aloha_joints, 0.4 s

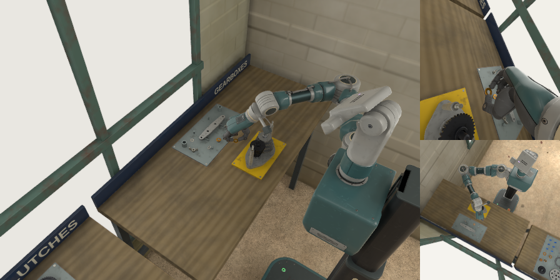R joints 78 68 -81 122 70 -56 14, 494 -168 110, 8 -9 -99, 75 66 0, 7, tips 18 31 107, 18 62 108, 6 44 65, -10 42 58, -22 41 53. Torso joints 647. Base. Camera 64 644 1091, 39 -56 -73, -82 -57 0
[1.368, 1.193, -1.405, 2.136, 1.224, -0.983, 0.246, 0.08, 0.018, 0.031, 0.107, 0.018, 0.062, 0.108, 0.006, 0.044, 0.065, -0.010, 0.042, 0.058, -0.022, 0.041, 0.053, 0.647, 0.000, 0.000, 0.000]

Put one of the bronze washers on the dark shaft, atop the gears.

[1.392, 1.428, -1.338, 2.370, 1.226, -1.076, 0.424, 0.00, 0.018, 0.034, 0.105, 0.019, 0.057, 0.106, 0.006, 0.044, 0.065, -0.010, 0.041, 0.059, -0.021, 0.041, 0.053, 0.649, 0.000, 0.000, 0.000]
